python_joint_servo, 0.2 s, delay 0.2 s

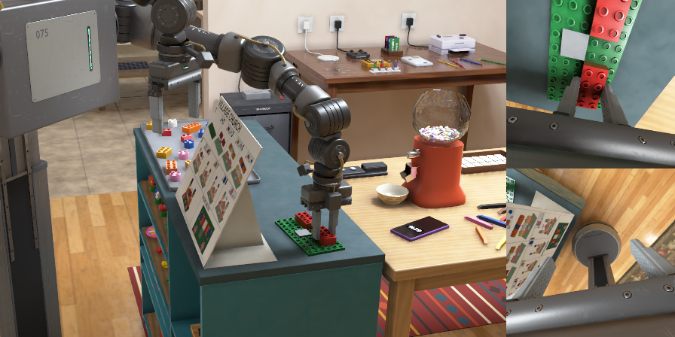R joints 141 -1 -131 108 -36 38 -161, 455 -38 363, 0 0 -100, 0 -100 0, 110. L joints 79 18 -108 45 -67 7 83, 641 287 29, 0 0 -100, 61 80 0, 30. Torso joints 775. Base. Camera 1295 -1184 803, -47 81 -36, 86 51 2
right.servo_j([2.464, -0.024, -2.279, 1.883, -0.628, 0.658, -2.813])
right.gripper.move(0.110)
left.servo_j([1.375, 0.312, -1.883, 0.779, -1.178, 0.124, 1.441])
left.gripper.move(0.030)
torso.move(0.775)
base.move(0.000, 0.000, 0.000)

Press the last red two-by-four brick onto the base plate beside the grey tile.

right.servo_j([2.458, -0.029, -2.283, 1.869, -0.628, 0.665, -2.819])
left.servo_j([1.343, 0.278, -1.904, 0.695, -1.150, 0.152, 1.406])
left.gripper.move(0.000)
